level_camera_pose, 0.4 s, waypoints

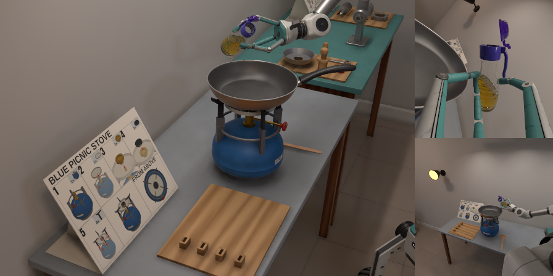R 112 683 1672, -92 3 -39, -38 -34 86, 37, tips 0 -16 196, 9 39 197, -8 -17 190. Base. Camera 1089, 1 53 85, 100 -1 0
R528671668408503461462466586037t500500500i500500500m500500500 B500500500

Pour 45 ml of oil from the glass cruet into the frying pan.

R524670666412502452457453577022t499525491i480440483m523508494
